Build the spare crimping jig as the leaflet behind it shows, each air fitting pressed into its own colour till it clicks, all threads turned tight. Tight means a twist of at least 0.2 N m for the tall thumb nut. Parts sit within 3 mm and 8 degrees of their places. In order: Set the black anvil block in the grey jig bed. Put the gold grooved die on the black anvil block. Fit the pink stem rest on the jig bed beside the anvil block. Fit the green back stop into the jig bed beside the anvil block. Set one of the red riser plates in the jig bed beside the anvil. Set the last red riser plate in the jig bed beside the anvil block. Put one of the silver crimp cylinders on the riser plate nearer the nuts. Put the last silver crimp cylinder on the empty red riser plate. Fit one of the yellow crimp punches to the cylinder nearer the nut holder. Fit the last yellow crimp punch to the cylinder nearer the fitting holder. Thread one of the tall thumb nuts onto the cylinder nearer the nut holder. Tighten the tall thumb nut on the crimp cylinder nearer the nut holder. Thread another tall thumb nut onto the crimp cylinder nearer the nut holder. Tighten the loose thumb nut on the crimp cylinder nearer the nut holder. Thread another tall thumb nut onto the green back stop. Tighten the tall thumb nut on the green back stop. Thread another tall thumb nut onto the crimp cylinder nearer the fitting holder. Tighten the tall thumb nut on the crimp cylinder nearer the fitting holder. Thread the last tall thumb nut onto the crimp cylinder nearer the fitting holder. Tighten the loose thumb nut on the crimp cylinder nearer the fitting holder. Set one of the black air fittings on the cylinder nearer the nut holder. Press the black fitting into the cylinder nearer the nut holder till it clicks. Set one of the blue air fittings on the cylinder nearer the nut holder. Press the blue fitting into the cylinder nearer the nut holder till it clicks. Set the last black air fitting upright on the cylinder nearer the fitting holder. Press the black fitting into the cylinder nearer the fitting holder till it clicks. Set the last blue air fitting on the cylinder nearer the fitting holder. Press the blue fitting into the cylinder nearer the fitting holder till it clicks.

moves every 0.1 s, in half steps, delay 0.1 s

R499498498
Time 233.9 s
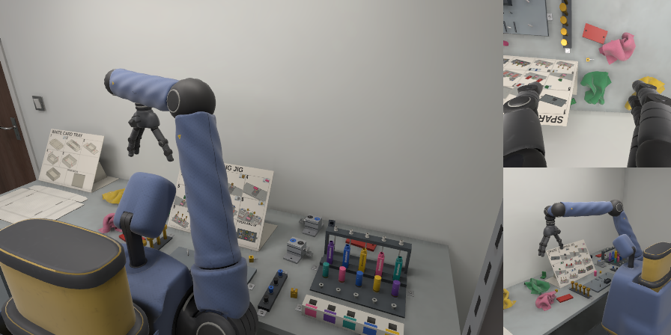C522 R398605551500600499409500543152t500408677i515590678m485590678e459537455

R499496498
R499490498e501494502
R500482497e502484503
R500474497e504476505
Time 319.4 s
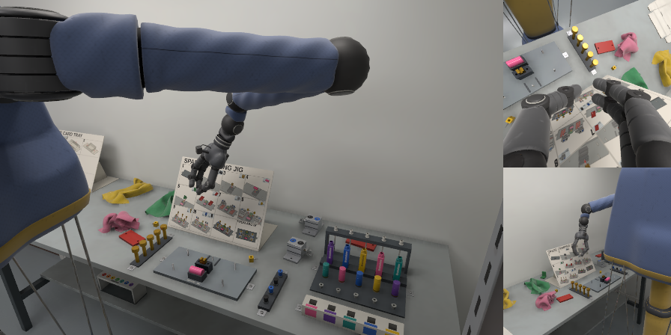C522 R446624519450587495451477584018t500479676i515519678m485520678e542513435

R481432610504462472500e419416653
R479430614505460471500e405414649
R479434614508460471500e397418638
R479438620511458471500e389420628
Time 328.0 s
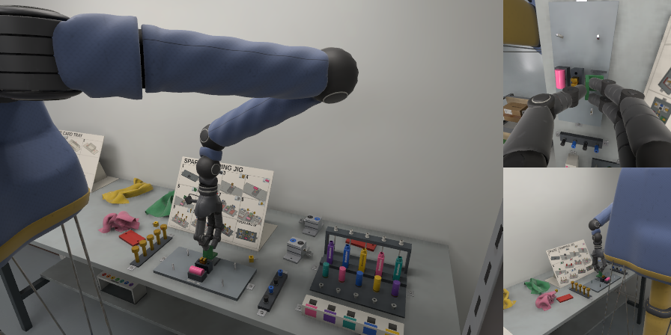C522 R458661476493599486543516589002t500488676i515512678m485512678e540521437

Re504500492
R496498498
R497498500500500500500
hold
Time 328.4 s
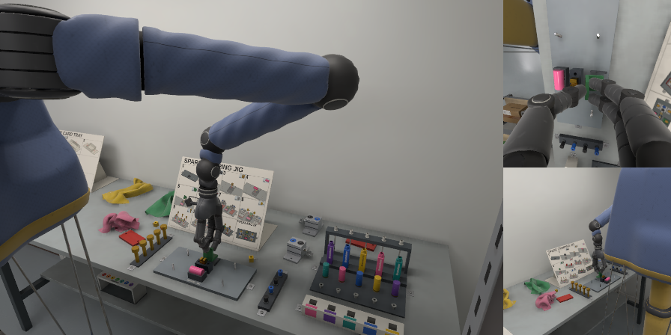C522 R458662476494599486543515589002t500488676i515512678m485512678e540523436

R499496498
hold
hold
hold
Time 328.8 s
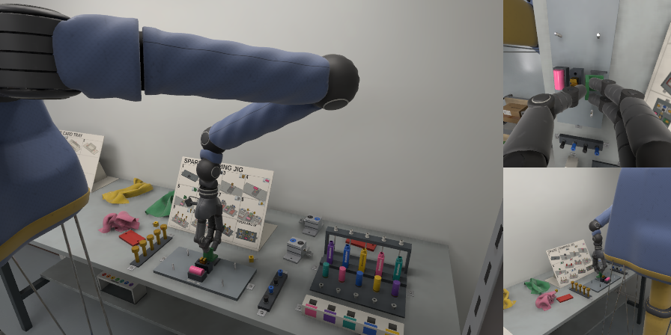C522 R458662476493599486543515589002t500488676i515512678m485512678e540523435

R494498499503502498500
R493498498508502494500
R495500496510502493500
R495500496508502494500t500511495i500487494m500488495
hold
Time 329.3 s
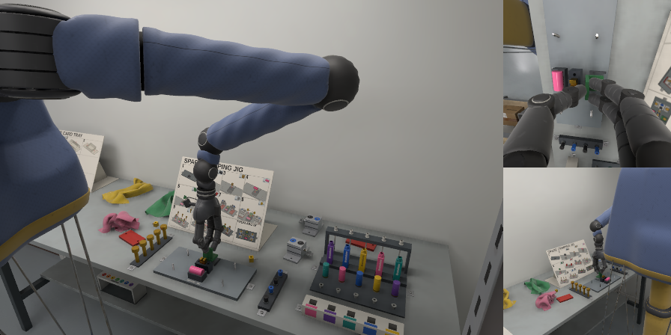C522 R457662476496599490544510589002t500488676i515512678m485512678e540524435

hold
hold
hold
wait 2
R496498501500500497500
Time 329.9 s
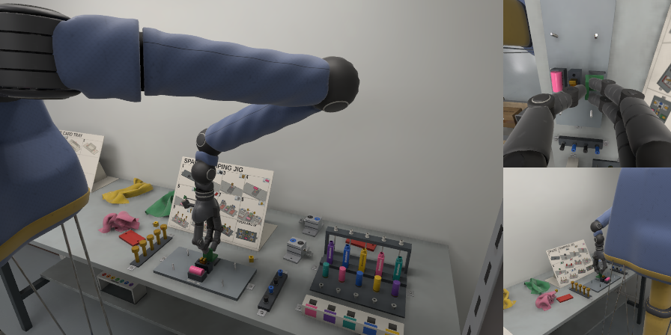C522 R457662476497600492545508589002t500487676i515511678m485512678e540524435

hold
R496500501
R497502500
R497506500
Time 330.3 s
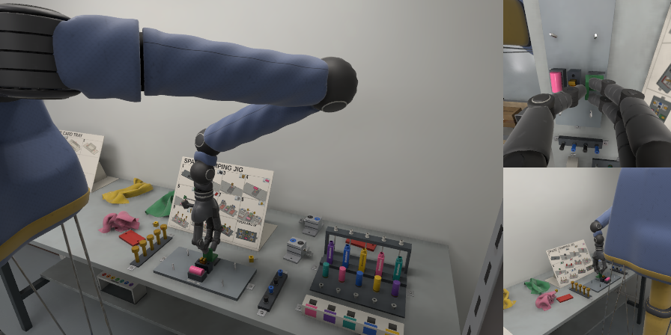C522 R457663476498600492545508589002t500487676i515511678m485512678e540524436

R499508498
R500512497502500506500
R504510495506500511500
R504508495505500509500
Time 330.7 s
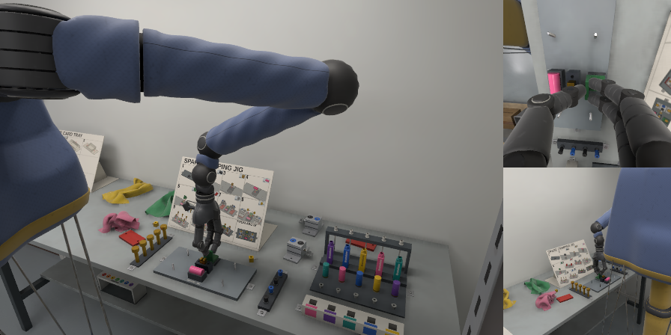C522 R457665476496600493545508589002t500487676i515511678m485512678e540526435

R499504496e507498482
R497500500
R497498500
R499498498
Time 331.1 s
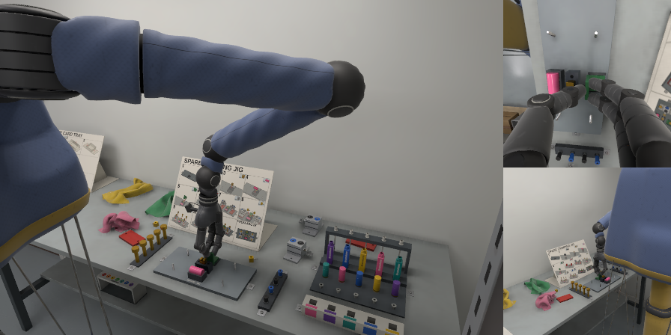C522 R458666476493600494544508589002t500487676i515511678m485512678e542526430

hold
R496498498499500496500
R493500500498500494500
R491502502497500492500
